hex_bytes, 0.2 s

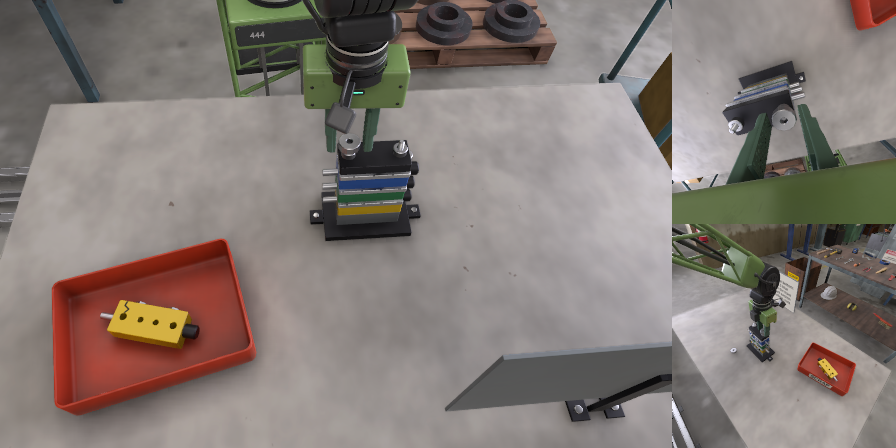R 31 468 414, 0 100 0, -100 0 -5, 35. Base. Camera 638, 3 85 53, 100 -3 0

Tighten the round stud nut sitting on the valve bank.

80080080080080096AC62800800800
